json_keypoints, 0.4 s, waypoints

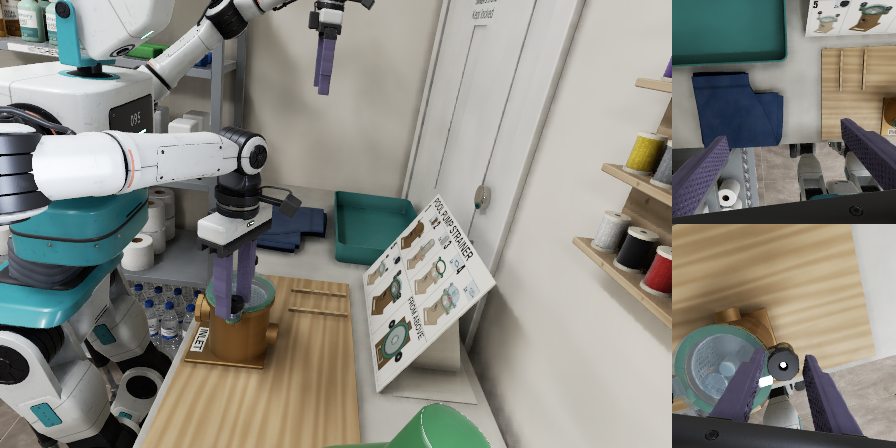R 394 -252 168, 1 0 -100, -44 -90 0, 44. L 500 240 473, 0 0 -100, 9 -100 0, 128. Base. Camera 489 -868 602, 8 91 -40, 99 -3 14
{"right": {"points": [393.3, -252.2, 287.6, 408.1, -223.2, 167.7, 379.8, -281.0, 167.5]}, "left": {"points": [499.9, 239.7, 593.3, 506.6, 165.9, 473.4, 493.2, 313.3, 473.3]}, "base": [0.0, 0.0, 0.000]}

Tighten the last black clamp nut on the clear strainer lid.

{"right": {"points": [393.8, -252.5, 287.9, 382.1, -221.9, 168.1, 405.9, -281.8, 167.8]}, "left": {"points": [499.8, 240.3, 593.1, 506.6, 166.4, 473.3, 493.1, 313.8, 473.0]}, "base": [0.0, 0.1, 0.000]}
